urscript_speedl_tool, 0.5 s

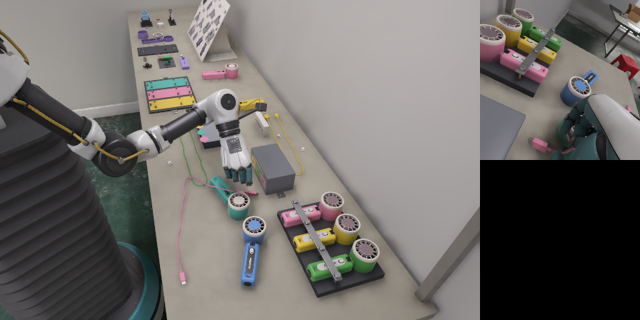R 28 660 674, 17 98 4, 20 1 -98, 13, tips 17 27 106, 17 67 108, 6 43 74, -10 40 66, -21 39 59. Base. Camera 729, 1 66 75, 100 -1 0

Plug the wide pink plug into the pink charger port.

speedl(in_tool([0.017, 0.010, 0.073, -0.04, -0.20, 0.17]), a=5)
rq_move(221)
set_thumb([0.000, 0.000, 0.000])
set_index([0.000, 0.000, 0.000])
set_middle([0.000, 0.000, 0.000])
set_ring([0.000, 0.000, 0.000])
set_little([0.000, 0.000, 0.000])
set_base([0.000, 0.000, 0.000])
